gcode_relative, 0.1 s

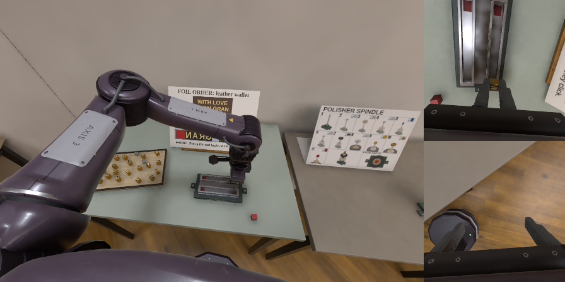R 223 -641 85, 0 0 -100, -39 -92 0, 110. L 456 -15 81, 14 2 -99, 99 10 14, 16. Base. Head 11 49. Camera 131 12 653, 64 13 -75, 20 -98 0

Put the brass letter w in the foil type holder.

T2 G91 G1 X-0.3 Y-0.1 Z-2.7 A0.0 B0.0 C0.0 S0.0
